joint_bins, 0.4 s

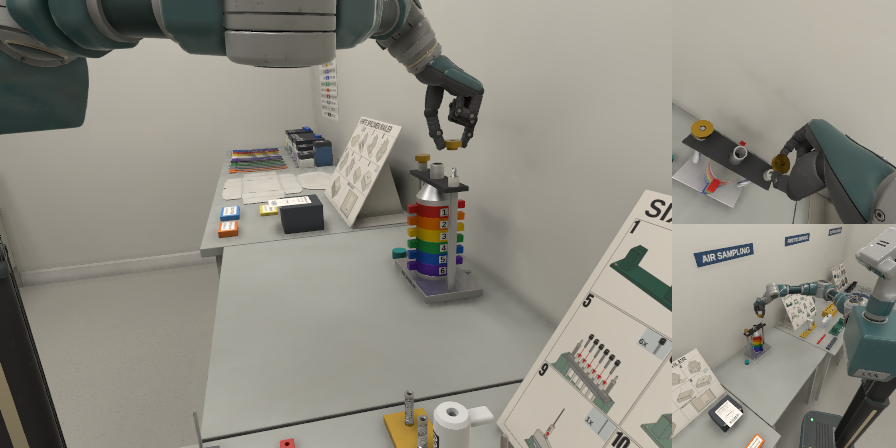R joints 72 68 -69 101 52 -76 62, 585 -359 282, 1 0 -100, 89 -45 0, 13, tips 15 28 124, 15 66 125, 6 45 63, -10 42 56, -22 42 51. Torso joints 751. Base. Camera -11 -833 388, 56 77 -31, 80 -60 -5

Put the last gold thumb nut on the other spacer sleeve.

123 133 127 129 127 135 127 0 128 128 128 128 128 128 128 128 128 128 128 128 128 128 128 128 128 128 128
